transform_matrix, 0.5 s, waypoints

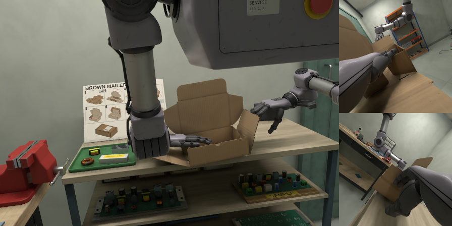R 408 -242 947, 0 51 -86, -1 86 51, 62, tips 15 8 125, 24 86 125, 5 85 126, -14 86 122, -36 86 109. L 411 55 851, -17 -44 -88, 1 90 -44, 29, tips 57 -104 74, 30 -143 97, 5 -153 102, -20 -144 97, -44 -122 85. Base. Camera -448 237 1268, 96 -13 -25, -16 -98 -8
right matrix: -1.000 -0.008 -0.003 0.408 -0.008 0.860 0.510 -0.242 -0.001 0.510 -0.860 0.947; gripper: 0.062; thumb: 0.015 0.008 0.125; index: 0.024 0.086 0.125; middle: 0.005 0.085 0.126; ring: -0.014 0.086 0.122; little: -0.036 0.086 0.109
left matrix: -0.985 0.007 -0.174 0.411 0.084 0.896 -0.437 0.055 0.153 -0.445 -0.883 0.851; gripper: 0.029; thumb: 0.057 -0.104 0.074; index: 0.030 -0.143 0.097; middle: 0.005 -0.153 0.102; ring: -0.020 -0.144 0.097; little: -0.044 -0.122 0.085
base: 0.000 0.000 0.000

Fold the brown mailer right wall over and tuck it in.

right matrix: -1.000 -0.013 -0.004 0.407 -0.014 0.914 0.406 -0.281 -0.001 0.406 -0.914 0.937; gripper: 0.064; middle: 0.005 0.088 0.125; ring: -0.015 0.086 0.122; little: -0.037 0.086 0.109
left matrix: -0.991 0.022 -0.129 0.412 0.076 0.897 -0.436 0.054 0.106 -0.442 -0.890 0.842; thumb: 0.054 -0.104 0.075; index: 0.031 -0.143 0.097; little: -0.043 -0.122 0.086
